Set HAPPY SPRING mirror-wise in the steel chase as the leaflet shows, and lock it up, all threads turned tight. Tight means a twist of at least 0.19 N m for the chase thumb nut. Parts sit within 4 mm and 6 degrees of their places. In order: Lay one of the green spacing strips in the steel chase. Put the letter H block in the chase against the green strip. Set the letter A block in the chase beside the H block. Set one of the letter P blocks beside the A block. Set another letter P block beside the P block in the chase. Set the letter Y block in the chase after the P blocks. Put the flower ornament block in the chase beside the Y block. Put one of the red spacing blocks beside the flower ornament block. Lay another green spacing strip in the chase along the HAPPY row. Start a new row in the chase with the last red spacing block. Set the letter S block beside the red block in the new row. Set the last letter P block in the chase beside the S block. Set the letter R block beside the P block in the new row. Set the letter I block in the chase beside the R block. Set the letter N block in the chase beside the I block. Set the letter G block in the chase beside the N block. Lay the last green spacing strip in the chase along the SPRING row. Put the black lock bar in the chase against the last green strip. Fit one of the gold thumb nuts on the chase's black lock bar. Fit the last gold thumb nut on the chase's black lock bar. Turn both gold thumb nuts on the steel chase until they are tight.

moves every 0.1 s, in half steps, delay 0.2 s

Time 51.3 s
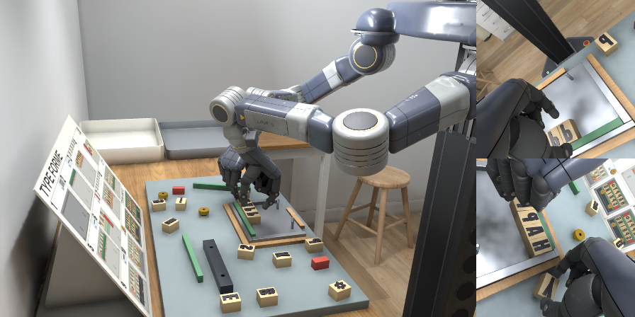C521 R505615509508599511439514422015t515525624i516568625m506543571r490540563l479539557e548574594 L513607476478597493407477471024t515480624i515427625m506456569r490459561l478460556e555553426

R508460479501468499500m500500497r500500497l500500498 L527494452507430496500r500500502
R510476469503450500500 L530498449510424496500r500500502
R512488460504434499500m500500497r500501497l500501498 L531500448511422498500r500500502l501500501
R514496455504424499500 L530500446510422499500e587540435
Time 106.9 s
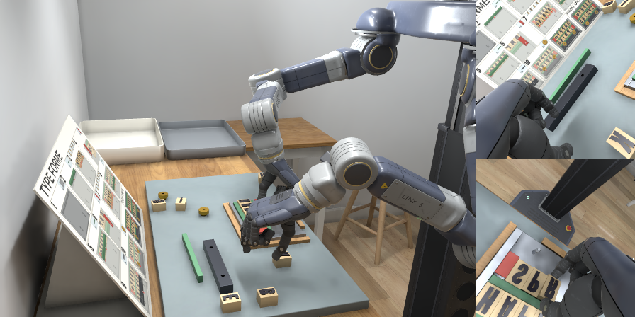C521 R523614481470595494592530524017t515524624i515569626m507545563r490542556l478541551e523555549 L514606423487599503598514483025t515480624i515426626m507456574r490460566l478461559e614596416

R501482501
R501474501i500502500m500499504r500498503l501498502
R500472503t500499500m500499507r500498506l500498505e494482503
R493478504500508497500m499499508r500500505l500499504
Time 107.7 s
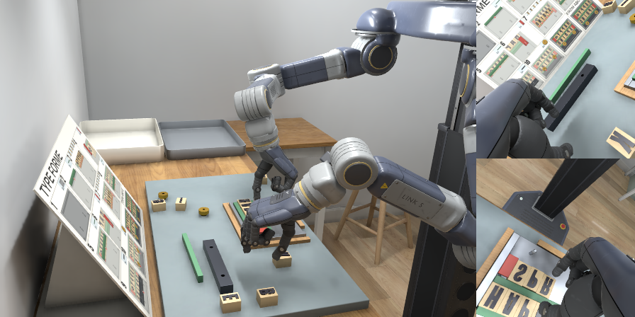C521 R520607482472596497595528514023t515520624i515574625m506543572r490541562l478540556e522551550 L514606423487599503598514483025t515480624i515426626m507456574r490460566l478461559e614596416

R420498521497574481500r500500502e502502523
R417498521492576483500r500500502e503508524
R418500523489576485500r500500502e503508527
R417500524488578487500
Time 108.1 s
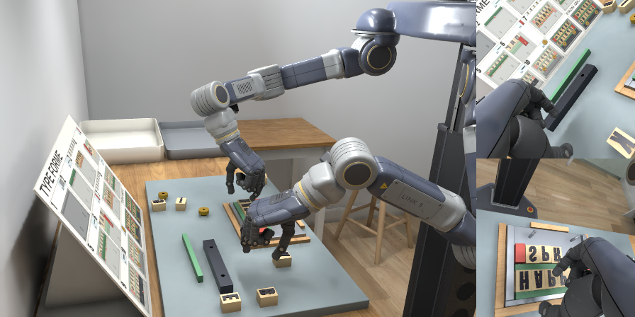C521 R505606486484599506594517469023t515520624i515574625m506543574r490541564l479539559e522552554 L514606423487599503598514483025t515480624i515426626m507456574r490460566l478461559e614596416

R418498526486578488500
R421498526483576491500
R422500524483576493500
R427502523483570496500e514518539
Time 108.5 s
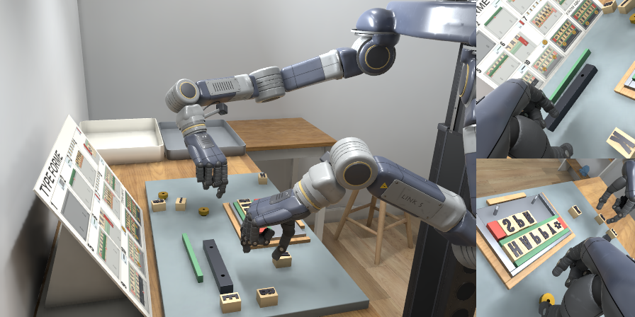C521 R487606490499600502561502421023t515520624i515574625m506543574r490541566l479539559e523555561 L514606423487599502598514483025t515480624i515426626m507456574r490460566l478461559e614596416

R437504519485562498500e515518535
R455506513489546499500e513518523
R474504507493528501500e509514513
R490502504497512503500e505506506
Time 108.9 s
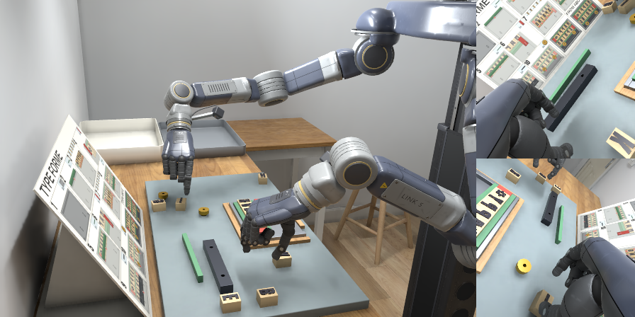C521 R470607495502599488508488401023t515520624i515574625m506543574r490541566l479539559e526559570 L514606423487599502598514483025t515480624i515426626m507456574r490460566l478461559e614596416

hold
hold
hold
R503508500
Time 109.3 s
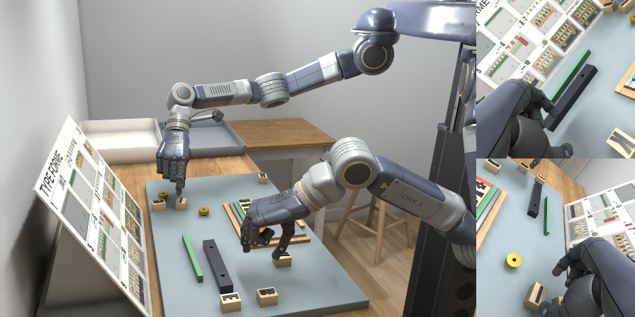C521 R467608496500599486499486401023t515520624i515574625m506543574r490541566l479539559e527561572 L514606423487599502598514483025t515480624i515426626m507456574r490460566l478461559e614596416

R501520499
R501526499
R503528500
R504524499
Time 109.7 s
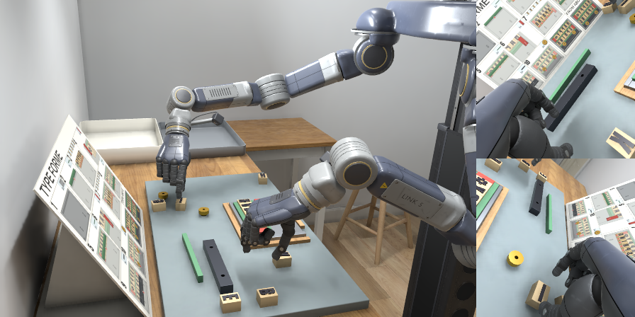C521 R467610495500599486500486401023t515520624i515574625m506543574r490541566l479539559e528562571 L514606423487599502598514483025t515480624i515426626m507456574r490460566l478461559e614596416

R503516500
R503508500
hold
R503500500
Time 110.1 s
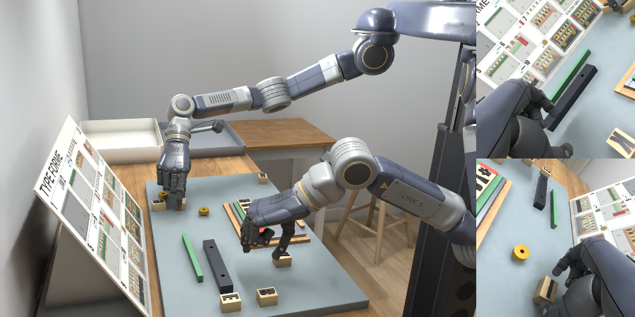C521 R467616495500599486500486401023t515520624i515574625m506543574r490541566l479539559e528564570 L514606423487599502598514483025t515480624i515426626m507456574r490460566l478461559e614596416

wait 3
Rt500505500i499496500
hold
Ri500496500
Rt500504500i500495500
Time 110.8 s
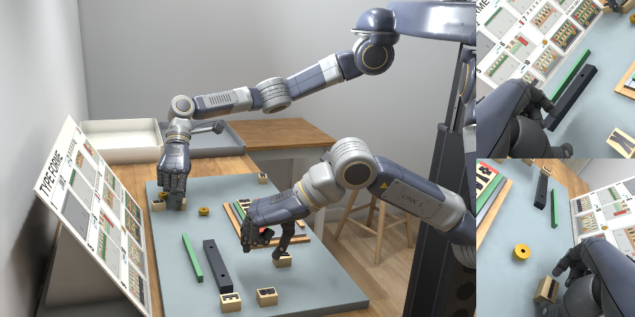C521 R467616495500599486500486401022t515521624i515573625m506543574r490541566l479539559e528564570 L514606423487599502598514483025t515480624i515426626m507456574r490460566l478461559e614596416

Rt500504500i500495500
Rt500501500i500498500
Rt500506499i501494499m500500499r500500499l500500499
Rt501511497i502489497m500500497r500500497l500500497
R501494501t501512497i502488497l501500497
R501486501t501514497i501486497m500500497r500500497
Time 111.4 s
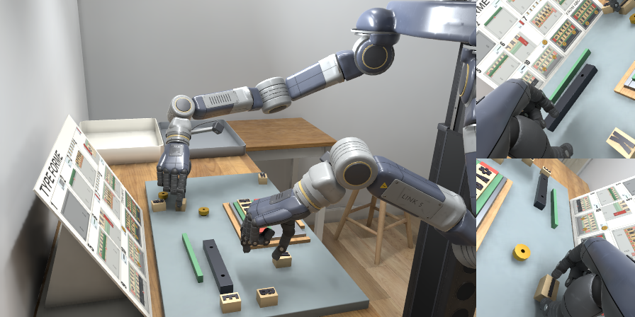C521 R467616495500599486500486401016t515525625i515570626m506543574r490541566l479539559e528564570 L514606423487599502598514483025t515480624i515426626m507456574r490460566l478461559e614596416

R506472500499504501500i501487497m500500497r500500497l501501497
R511456498497506500500m500500497
R526456493499516499500m500500497r500500497e508496536
R547466487499530501500m500500497r500500497l500500498e524510556
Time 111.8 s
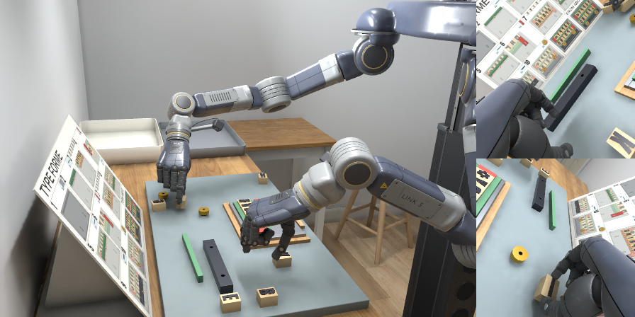C521 R467613495499599486499486401015t515526624i515568625m506543570r490540562l479539556e529564571 L514606423487599502598514483025t515480624i515426626m507456574r490460566l478461559e614596416

R569480478496542501500e536520564
R584492473494550500500m500500497r499501497l500500498e547536552
R591498469494552500500e552554528
R591498466494554503500e549562507
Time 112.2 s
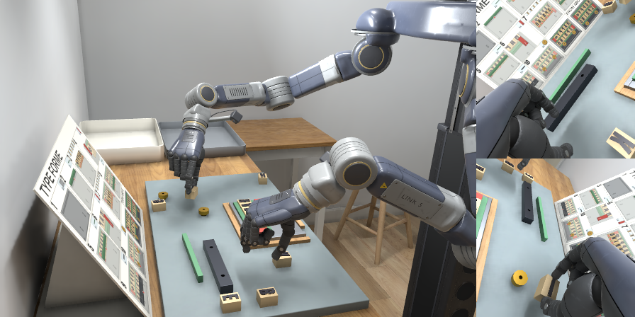C521 R474606493497599485483485403014t515526625i515568625m506543567r491540559l479540553e533566582 L514606423487599503598514483025t515480624i515426626m507456574r490460566l478461559e614596416

R588498466496556504500m500501498r500501499l500501499e546564485
R588498466496556504500
R591498466496558504500
R594498467496560504500m500501499r500502499l500501500
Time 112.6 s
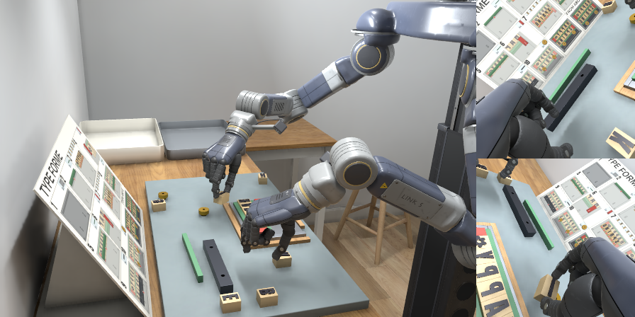C521 R493606486489598484447481418014t515526625i515568625m506543564r490541557l479540552e545579585 L514606423487599502598514483025t515480624i515426626m507456574r490460566l478461559e614596416

R592502465497560506500
R587506468500558506500e512532403
R568508477501544504500e500514422
R543508488500528503500
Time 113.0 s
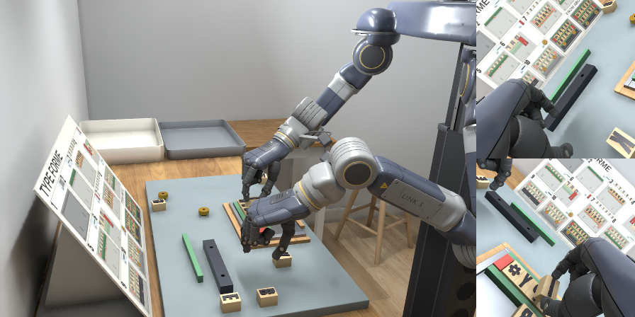C521 R513605479480597486418476449015t515526625i515568625m506545563r490543556l478541551e555593569 L514606423487599502598514483025t515480624i515426626m507456574r490460566l478461559e614596416

R520506495501514501500
R508502500
hold
hold
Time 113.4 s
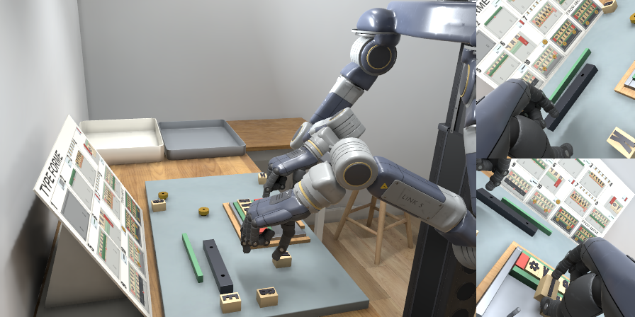C521 R525607474474596492407473475015t515526625i515568625m506545562r490543556l478542551e556596557 L514606423487599503598514483025t515480624i515426626m507456574r490460566l478461559e614596416

hold
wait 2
R499500501
hold
hold
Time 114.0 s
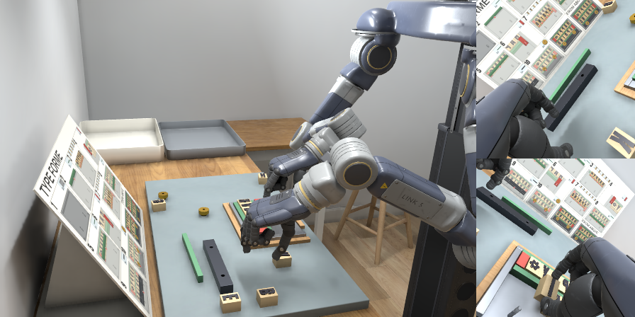C521 R525607474474596493407473475015t515526625i515568625m506545562r490543556l478542551e556596557 L514606423487599503598514483025t515480624i515426626m507456574r490460566l478461559e614596416

hold
R504506504500502500500
R504516507
R503520506
R500520503499500499500
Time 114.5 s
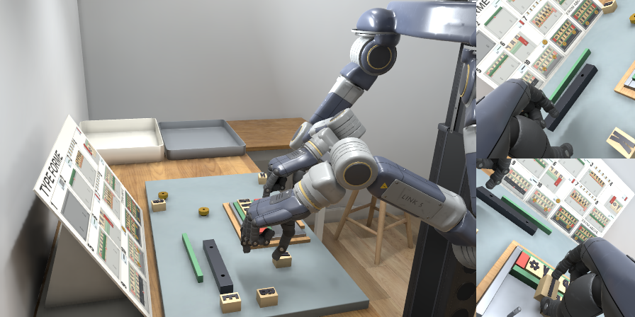C521 R525607474474596493407473475015t515526625i515568625m506545562r490543556l478542551e556596557 L514606423487599503598514483025t515480624i515426626m507456574r490460566l478461559e614596416

R498518504
R498518504
R498512504
R498506504
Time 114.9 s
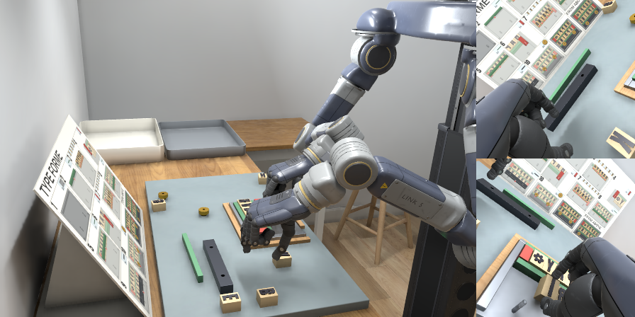C521 R525612475475597493407474476015t515526625i515568625m506545562r490543556l478542551e559597559 L514606423487599503598514483025t515480624i515426626m507456574r490460566l478461559e614596416

hold
R503502503
hold
hold
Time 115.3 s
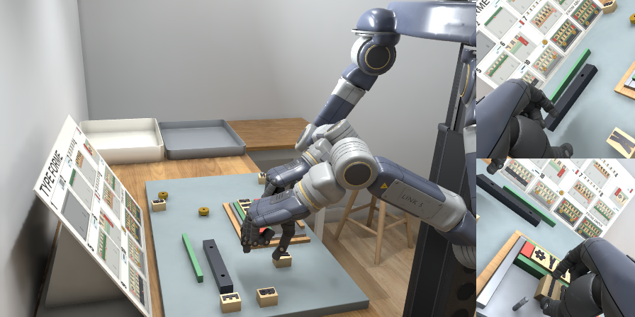C521 R524614476475596493407474476015t515526625i515568625m506545562r490543556l478542551e560598560 L514606423487599503598514483025t515480624i515426626m507456574r490460566l478461559e614596416

R501500501t500510498i501490498
R501498501t500503499i500497499
R501496501t500499500i500501500
R501494501t500498500i500502500
R501488501t500497500i500503500
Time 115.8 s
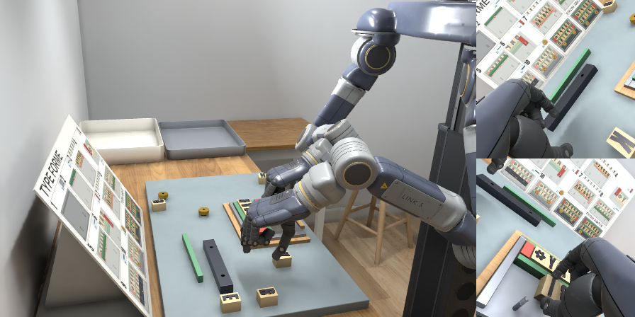C521 R524614476475597493407474476016t515526625i514569626m506545562r490543556l478542551e560598560 L514606423487599503598514483025t515480624i515426626m507456574r490460566l478461559e614596416

R503480503t500496500i500504500
R501474501t500495500m500499505r500498504l501498502e481490491
R501472504m500498507r500499503l501497503
R499478514500492500500t500498500m500499508r500498507l500499504
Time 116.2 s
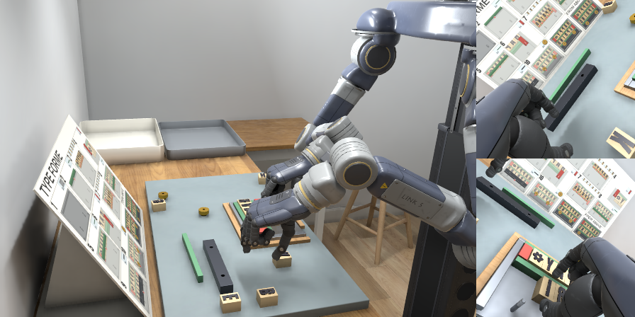C521 R524612476475597493407474476021t515523625i514572625m506545562r490543556l478542551e559597560 L514606423487599503598514483025t515480624i515426626m507456574r490460566l478461559e614596416

R497488530501484499500m500500506r500499504l500499503
R498492545501474499500m500500505e518498570
R497492556500468497500m500500502r500500502l500500502e501476599
R495492563500464497500m500500502l500500502e477446621
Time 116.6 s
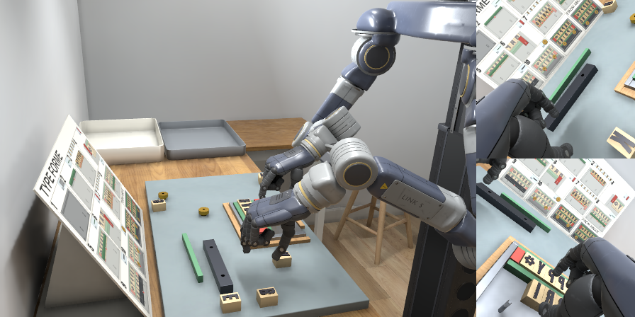C521 R524607478476597492408474470024t515520625i514574626m506543571r490541562l478540555e559597563 L514606423487599503598514483025t515480624i515426626m507456574r490460566l478461559e614596416

R493498573503456497500i500499500r500500502e476414643
R494502583504450496500r500500502l501500502e499394654
R495502588505450493500e531396639
R497500581503452494500r500499501l501500502e541402611
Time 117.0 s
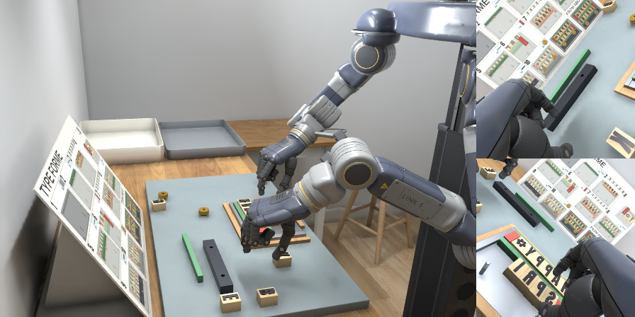C521 R523606489479597487418475449025t515519625i514575626m506543573r490541564l478539557e556586589 L514606423487599503598514483025t515480624i515426626m507456574r490460566l478461559e614596416

R496498573502454496500r500499501l500500501e522380590
R495498569503458497500e494346570
R493496558503464497500e477340543
R492496551501470499500e483368520
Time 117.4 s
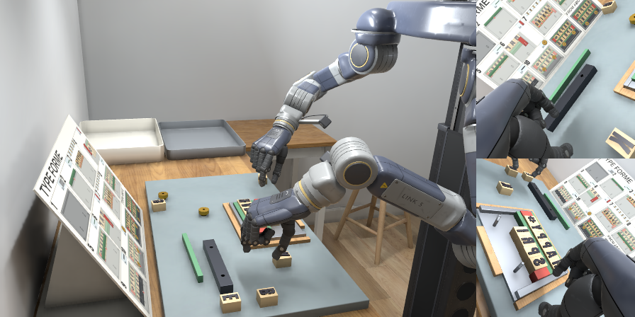C521 R523607509489598484445480419024t515519625i515574626m506543574r490540566l479539559e563562615 L514606423487599502598514483025t515480624i515426626m507456574r490460566l478461559e614596416

R492498545501474499500e501426510
R494498544503476500500e524490511
R496498544503472500500e542544513
R497502559503462497500e550570511
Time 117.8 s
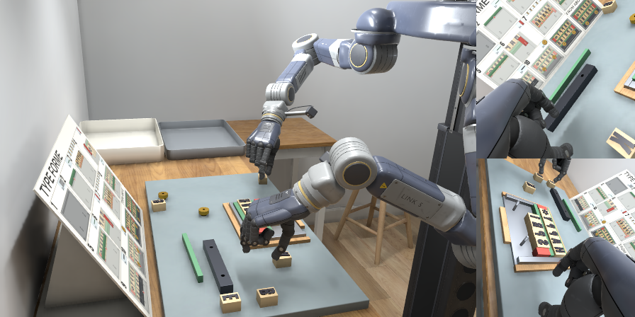C521 R521607521494599484465483408024t515519625i515574626m506543574r490540566l479539560e561536621 L514606423487599503598514483025t515480624i515426626m507456574r490460566l478461559e614596416

R498504575504452499500e535554503
R498504564503456500500e513526499
R499504541501470499500
R500502521501486499500 L501500499
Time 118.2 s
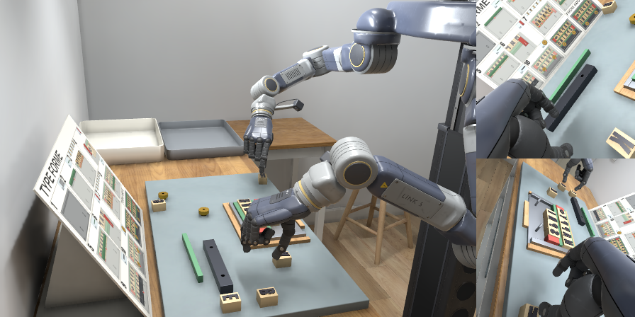C521 R520607534499599485491485402024t515519625i515574626m506543574r490540566l479539560e571546624 L514606423487599502598514483025t515480624i515426626m507456574r490460566l478461559e614596416

hold
hold
hold
R501500499
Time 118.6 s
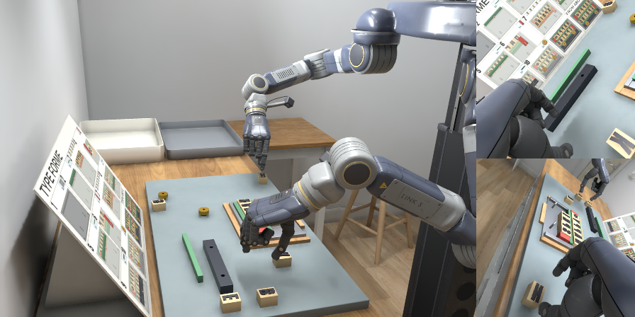C521 R520608540501599485504485401024t515519625i515574626m506543574r490540566l479539560e571548624 L514606423487599502598514483025t515480624i515426626m507456574r490460566l478461559e614596416

hold
R503500497
R503500497
hold
hold
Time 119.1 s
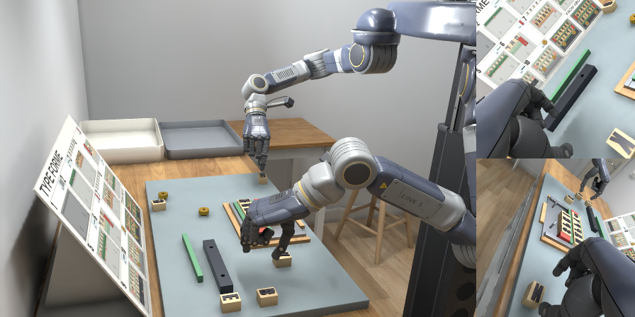C521 R520608540501599486504486401024t515519625i515574626m506543574r490540566l479539560e571548623 L514606423487599502598514483025t515480624i515426626m507456574r490460566l478461559e614596416

R500510500501498501500
R500520500
R501526499
R501526499
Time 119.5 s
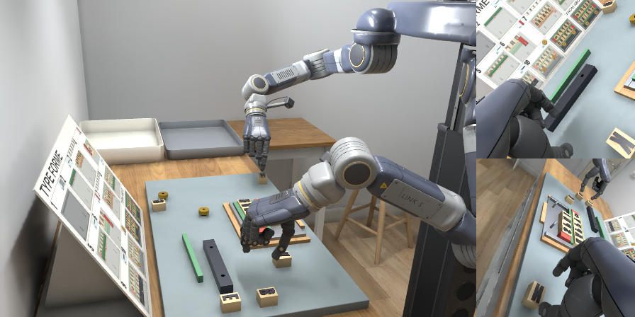C521 R520609540501599486505486401024t515519625i515574626m506543574r490540566l479539560e570548623 L514606423487599502598514483025t515480624i515426626m507456574r490460566l478461559e614596416

R500522500
R501516501
R503510500
Re497498500
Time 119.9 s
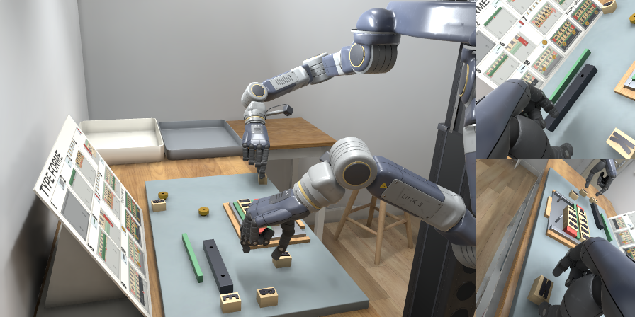C521 R519614539501599486505486401024t515519625i515574626m506543574r490540566l479539560e570552622 L514606423487599502598514483025t515480624i515426626m507456574r490460566l478461559e614596416

hold
hold
hold
hold
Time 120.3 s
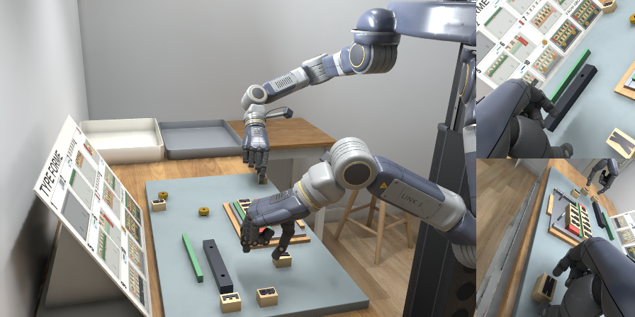C521 R519616540501599486505486401024t515519625i515574626m506543574r490540566l479539560e570552622 L514606423487599502598514483025t515480624i515426626m507456574r490460566l478461559e614596416

hold
R501498501
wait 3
Rt500506500i500494500
hold
Ri500494500
Rt500505500i500494500
Rt501503499i501495499
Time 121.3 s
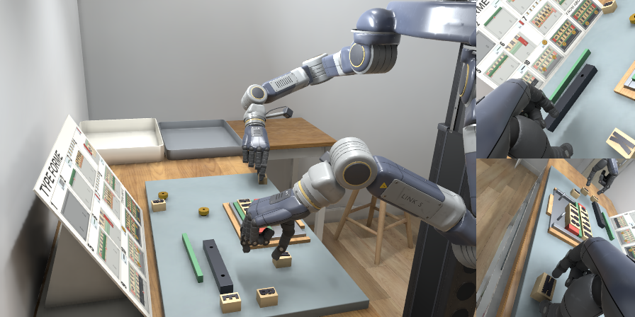C521 R519616540501599486505486401018t515523625i515570626m506543574r490540566l479539560e570552622 L514606423487599502598514483025t515480624i515426626m507456574r490460566l478461559e614596416

Rt501508498i502491498m500500498r500501498l500500498
Rt501513496i502487496m500500497r500500497l501500497
Rt501514497m500500497
R503494500t501514497i502487497m500500497r500500497l501501497
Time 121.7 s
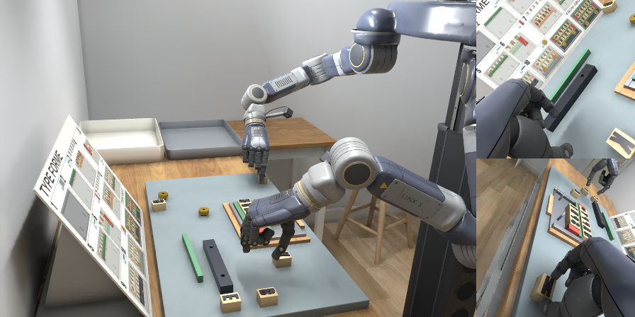C521 R519616540501599486505486401016t515524625i515568626m506543574r490540566l479539559e570552622 L514606423487599502598514483025t515480624i515426626m507456574r490460566l478461559e614596416

R503484500i502487497m500500497r500500497
R503468494500504500500m500500497l500500498
R504450486503508500500m500500497r500500497l500500498e493466507
R506448465507518499500e477446504
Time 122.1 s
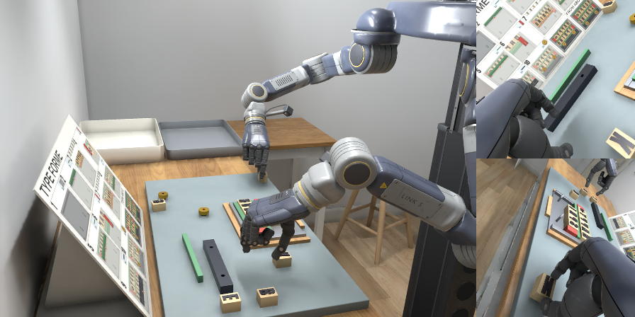C521 R519614540501599486505486401015t515525624i516567626m507543570r490540562l479540555e570551622 L514606423487599502598514483025t515480624i515426626m507456574r490460566l478461559e614596416

R508458434513534499500m500500497r500500497l500501498e449422495
R510472421513542499500e426402478
R509484427507540499500e425406468
R509490438503534500500m500501498r499501499l500501499e434434460
